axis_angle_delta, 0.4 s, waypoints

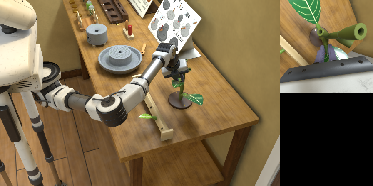R 830 26 166, 40 16 -90, 90 -22 37, 14. Base. Camera 414 -1003 1088, 16 72 -68, 98 -21 1

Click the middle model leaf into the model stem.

position: -0.2 -0.4 0.4; rotation: 0.50 -0.86 0.11 0.2; gripper: 2.9
